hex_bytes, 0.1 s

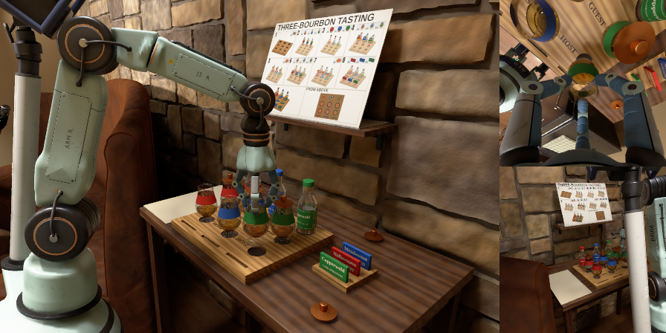R 12 330 772, -1 100 0, 84 1 -55, 42, tips 0 -27 146, 25 15 146, -26 15 146. Base. Camera 486, 0 29 96, 100 1 0

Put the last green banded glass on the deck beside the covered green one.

8058038367FD809800CFB800800800800800800800800800800800800
